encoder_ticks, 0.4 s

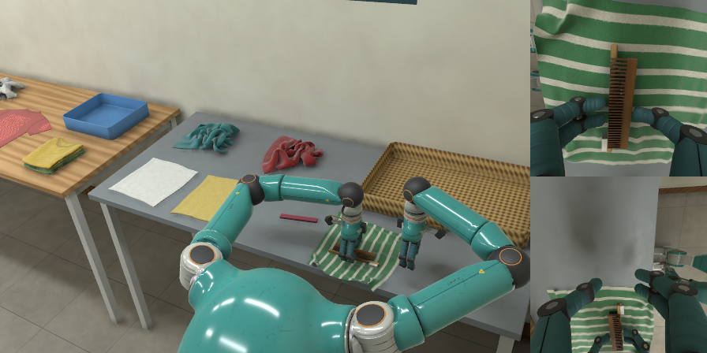R joints 122 75 -73 110 105 -94 -117, 487 -195 82, 1 0 -100, -100 0 -1, 45, tips 0 -32 146, 12 30 147, -12 30 147. L joints 119 39 -71 96 -91 94 85, 501 -13 18, 7 0 -100, 100 3 7, 33, tips 0 26 130, 12 -24 131, -12 -24 130. Torso joints 331. Base. Camera -627 -489 1153, 68 47 -56, 50 -86 -10
3434,2905,1222,3304,3239,980,721,45,0,-32,146,12,30,147,-12,30,147,3402,2493,1242,3139,1011,3115,3012,33,0,26,130,12,-24,131,-12,-24,130,331,0,0,2048

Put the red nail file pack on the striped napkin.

3434,2906,1222,3304,3239,980,721,45,0,-32,146,12,31,147,-12,30,147,3402,2492,1242,3139,1011,3115,3012,38,0,28,130,12,-27,131,-12,-27,130,331,0,0,2048
